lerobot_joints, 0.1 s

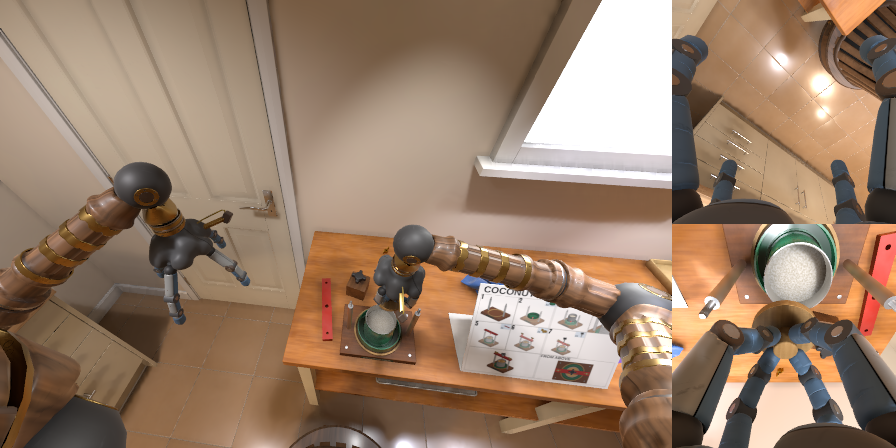R joints 47 68 -99 131 57 -97 38, 528 -111 1066, 18 0 -98, 70 70 12, 21, tips 0 -19 179, 21 0 179, 0 22 179, -20 0 179. L joints -97 -66 102 138 82 -115 140, 444 386 1194, 0 0 -100, 0 -100 0, 195, tips 0 110 179, 110 0 179, 0 -110 179, -110 0 179. Torso joints 501. Base. Camera 117 10 1749, 70 8 -71, 11 -99 0
{"right_j1.pos": 47.3, "right_j2.pos": 67.5, "right_j3.pos": -98.7, "right_j4.pos": 130.7, "right_j5.pos": 57.0, "right_j6.pos": -97.0, "right_j7.pos": 37.8, "right_grip.pos": 11, "right_thumb_x.pos": 0.0, "right_thumb_y.pos": -19.0, "right_thumb_z.pos": 178.6, "right_index_x.pos": 21.3, "right_index_y.pos": -0.2, "right_index_z.pos": 178.8, "right_middle_x.pos": -0.1, "right_middle_y.pos": 22.0, "right_middle_z.pos": 178.9, "right_ring_x.pos": -19.6, "right_ring_y.pos": -0.1, "right_ring_z.pos": 178.9, "left_j1.pos": -96.5, "left_j2.pos": -66.4, "left_j3.pos": 102.1, "left_j4.pos": 137.9, "left_j5.pos": 82.0, "left_j6.pos": -115.2, "left_j7.pos": 140.1, "left_grip.pos": 100, "left_thumb_x.pos": 0.0, "left_thumb_y.pos": 109.8, "left_thumb_z.pos": 178.8, "left_index_x.pos": 109.8, "left_index_y.pos": 0.0, "left_index_z.pos": 178.8, "left_middle_x.pos": 0.0, "left_middle_y.pos": -109.8, "left_middle_z.pos": 178.8, "left_ring_x.pos": -109.8, "left_ring_y.pos": 0.0, "left_ring_z.pos": 178.8, "t1.pos": 501.4, "forward.pos": 0.0, "left.pos": 0.0, "turn_left.pos": 0.0}

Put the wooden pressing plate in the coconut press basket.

{"right_j1.pos": 46.5, "right_j2.pos": 65.2, "right_j3.pos": -102.6, "right_j4.pos": 133.2, "right_j5.pos": 53.7, "right_j6.pos": -97.7, "right_j7.pos": 41.8, "right_grip.pos": 3, "right_thumb_x.pos": 0.0, "right_thumb_y.pos": -4.0, "right_thumb_z.pos": 169.6, "right_index_x.pos": -1.9, "right_index_y.pos": -0.1, "right_index_z.pos": 165.5, "right_middle_x.pos": -0.2, "right_middle_y.pos": -0.1, "right_middle_z.pos": 166.8, "right_ring_x.pos": 3.2, "right_ring_y.pos": -0.2, "right_ring_z.pos": 165.0, "left_j1.pos": -96.5, "left_j2.pos": -66.3, "left_j3.pos": 102.0, "left_j4.pos": 137.9, "left_j5.pos": 81.9, "left_j6.pos": -115.1, "left_j7.pos": 140.1, "left_grip.pos": 100, "left_thumb_x.pos": 0.0, "left_thumb_y.pos": 109.8, "left_thumb_z.pos": 178.8, "left_index_x.pos": 109.8, "left_index_y.pos": 0.0, "left_index_z.pos": 178.8, "left_middle_x.pos": 0.0, "left_middle_y.pos": -109.8, "left_middle_z.pos": 178.8, "left_ring_x.pos": -109.8, "left_ring_y.pos": 0.0, "left_ring_z.pos": 178.8, "t1.pos": 502.1, "forward.pos": 0.0, "left.pos": 0.0, "turn_left.pos": 0.0}
